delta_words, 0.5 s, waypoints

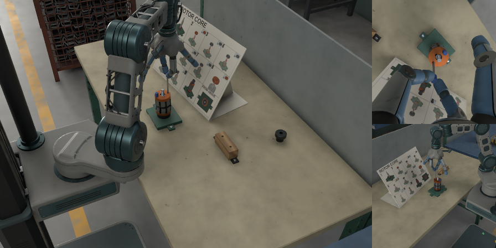R -66 823 1174, -2 100 3, -43 -4 90, 5, tips 0 -12 156, 97 0 156, 0 12 157, -109 0 150. Base. Camera 1024, 0 67 74, 100 0 0

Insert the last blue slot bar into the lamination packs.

R down 43 tipaway 0 close 5t500526482i500500500m500458462r500500500 B500500500
